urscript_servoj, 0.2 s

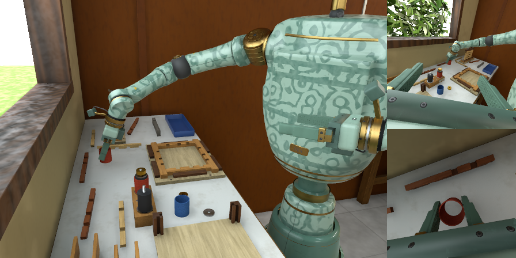R joints 54 65 -66 74 -137 67 30, 515 -555 59, 31 -21 -93, -56 -83 0, 41. L joints 15 25 -3 128 -106 81 -69, 388 92 326, 19 -98 -7, -98 -19 -9, 110. Torso joints 378. Base. Camera 937 360 527, -64 -68 -36, -73 68 2
servoj([0.9438, 1.1405, -1.1463, 1.2852, -2.3895, 1.1636, 0.5239]) # right
rq_move(161) # right
servoj([0.2663, 0.4323, -0.0455, 2.2391, -1.8524, 1.4103, -1.2064]) # left
rq_move(0) # left
set_torso([0.378])
set_base([0.000, 0.000, 0.0000])

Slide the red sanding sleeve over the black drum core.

servoj([1.0010, 1.1791, -1.1520, 1.4231, -2.4301, 1.2725, 0.5293]) # right
rq_move(174) # right
set_base([0.000, 0.000, 0.0001])
